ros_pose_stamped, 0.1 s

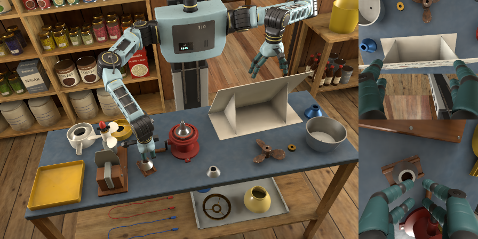R 518 -284 900, -28 -4 -96, -95 -11 28, 13, tips 18 -15 131, 19 14 132, -19 14 131, -19 -14 131. L 387 257 1131, 0 0 -100, 0 -100 0, 112, tips 19 66 131, 19 -66 131, -19 -66 131, -19 66 131. Base. Camera 1286 -191 1783, -73 5 -68, 14 99 -8
right_pose: {position: {x: 0.5179, y: -0.2837, z: 0.9003}, orientation: {x: 0.738, y: -0.660, z: -0.089, w: 0.110}}
right_gripper: {position: 0.0127}
right_thumb: {thumb_x: 0.0183, thumb_y: -0.0147, thumb_z: 0.1306}
right_index: {index_x: 0.0186, index_y: 0.0142, index_z: 0.1316}
right_middle: {middle_x: -0.0186, middle_y: 0.0140, middle_z: 0.1306}
right_ring: {ring_x: -0.0186, ring_y: -0.0142, ring_z: 0.1308}
left_pose: {position: {x: 0.3869, y: 0.2569, z: 1.1308}, orientation: {x: 1.000, y: 0.000, z: 0.000, w: 0.001}}
left_gripper: {position: 0.1117}
left_thumb: {thumb_x: 0.0186, thumb_y: 0.0661, thumb_z: 0.1310}
left_index: {index_x: 0.0186, index_y: -0.0661, index_z: 0.1310}
left_middle: {middle_x: -0.0186, middle_y: -0.0661, middle_z: 0.1310}
left_ring: {ring_x: -0.0186, ring_y: 0.0661, ring_z: 0.1310}
base: {forward: 0.0000, left: 0.0000, turn_left: 0.000}

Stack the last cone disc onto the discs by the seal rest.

right_pose: {position: {x: 0.5164, y: -0.2848, z: 0.9004}, orientation: {x: 0.738, y: -0.660, z: -0.089, w: 0.110}}
right_gripper: {position: 0.0128}
right_thumb: {thumb_x: 0.0183, thumb_y: -0.0148, thumb_z: 0.1305}
right_index: {index_x: 0.0186, index_y: 0.0143, index_z: 0.1315}
right_middle: {middle_x: -0.0186, middle_y: 0.0136, middle_z: 0.1306}
right_ring: {ring_x: -0.0186, ring_y: -0.0139, ring_z: 0.1307}
left_pose: {position: {x: 0.3852, y: 0.2555, z: 1.1317}, orientation: {x: 1.000, y: 0.000, z: 0.000, w: 0.000}}
base: {forward: 0.0049, left: 0.0038, turn_left: 0.000}
